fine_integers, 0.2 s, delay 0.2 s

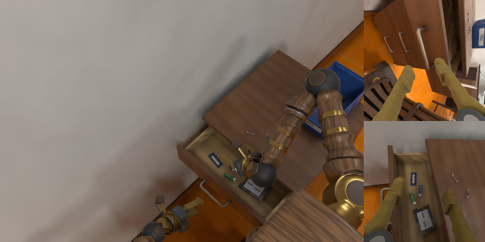R 384 -240 214, 66 -26 -70, -36 -93 1, 70. L 389 -43 90, 0 -83 -56, 0 -56 83, 38. Camera 35 233 1403, 41 -31 -85, -70 -71 -7
38440,-24015,21399,27231,-5048,11389,6998,38907,-4289,8971,21660,-42,-4,3800

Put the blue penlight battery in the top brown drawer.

done
